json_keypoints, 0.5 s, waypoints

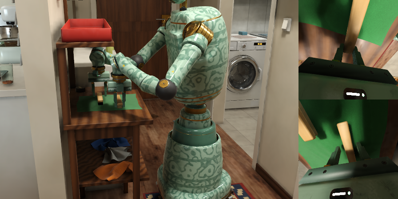R 539 -5 822, 0 1 -100, 100 0 0, 50. L 449 174 820, 1 0 -100, -100 -1 -1, 27. Base. Camera 572 1622 1324, -17 -93 -31, -98 18 0
{"right": {"points": [539.2, -6.0, 941.8, 504.3, -5.0, 821.8, 574.4, -4.7, 821.9]}, "left": {"points": [448.0, 175.0, 939.6, 425.5, 174.2, 819.4, 472.6, 174.6, 819.9]}, "base": [0.0, 0.0, 0.000]}

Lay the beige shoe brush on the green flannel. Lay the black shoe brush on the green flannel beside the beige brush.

{"right": {"points": [611.9, -56.0, 942.1, 576.7, -55.0, 822.1, 646.8, -54.6, 822.0]}, "left": {"points": [447.8, 175.1, 939.8, 430.5, 174.1, 819.6, 467.6, 174.5, 820.0]}, "base": [0.1, -0.1, 0.000]}
